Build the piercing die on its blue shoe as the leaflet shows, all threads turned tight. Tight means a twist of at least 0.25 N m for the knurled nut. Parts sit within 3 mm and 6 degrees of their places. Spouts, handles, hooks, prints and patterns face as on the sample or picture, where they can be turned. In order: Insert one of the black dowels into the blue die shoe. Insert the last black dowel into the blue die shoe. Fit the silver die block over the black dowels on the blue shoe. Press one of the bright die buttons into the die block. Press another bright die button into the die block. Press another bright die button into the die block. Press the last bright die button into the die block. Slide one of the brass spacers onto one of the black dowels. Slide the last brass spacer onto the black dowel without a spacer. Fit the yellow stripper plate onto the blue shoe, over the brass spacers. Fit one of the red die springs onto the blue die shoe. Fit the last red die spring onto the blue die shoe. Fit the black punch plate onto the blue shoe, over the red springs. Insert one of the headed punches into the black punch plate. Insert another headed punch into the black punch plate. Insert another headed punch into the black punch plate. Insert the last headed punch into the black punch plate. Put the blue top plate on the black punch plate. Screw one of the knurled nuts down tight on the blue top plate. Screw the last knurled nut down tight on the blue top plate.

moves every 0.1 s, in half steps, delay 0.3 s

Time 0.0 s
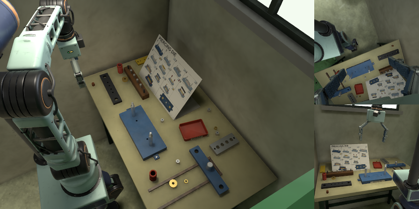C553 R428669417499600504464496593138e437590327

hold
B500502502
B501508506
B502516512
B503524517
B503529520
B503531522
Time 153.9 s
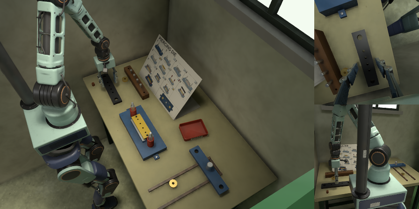C553 R437757485500600499410500457065e414608455

hold
hold
R500512500
R500524500
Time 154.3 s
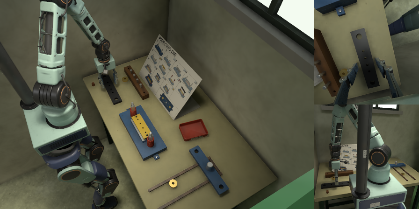C553 R437759485500600499410500457065e415609456

R502528501
R502526501
R500520500
R500514500
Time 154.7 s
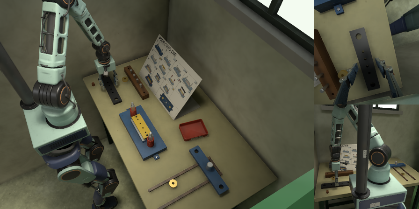C553 R437763485500600499410500457065e417612459

R500508500
R500504500
hold
hold
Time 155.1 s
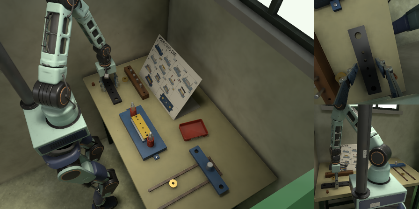C553 R437766485500600499410500457065e419614461

R500500500500500500460
R500500500500500500460
R500500500500500500460
R500500500500500500460
R500500500500500500490
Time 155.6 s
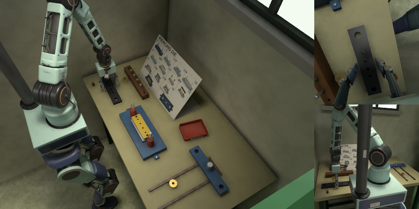C553 R437767485500600499410500457060e419614461

R500500500500500500490
R500500500500500500490
hold
hold
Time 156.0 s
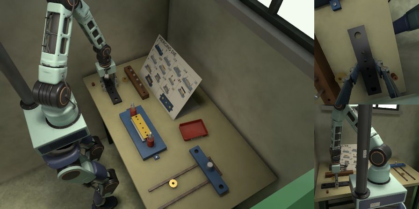C553 R437767485500600499410500457051e419614461

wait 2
R501486498
R501472498
R502446497
R501424491
R505396482e460444425
R509390467
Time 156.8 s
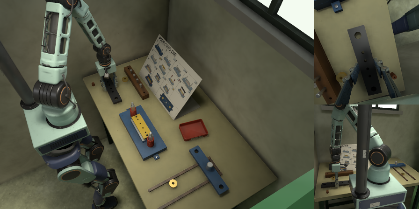C553 R438762484500600499410499457051e417611457

R513400450
R519414435
R529426425500498500500
R533440415
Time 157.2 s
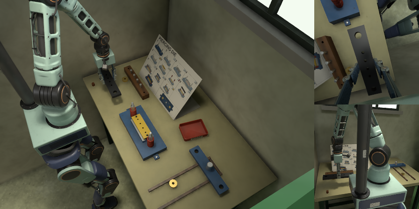C553 R439741477500600499410500457051e410598439

R539452410
R545462409
R549470410
R555474409
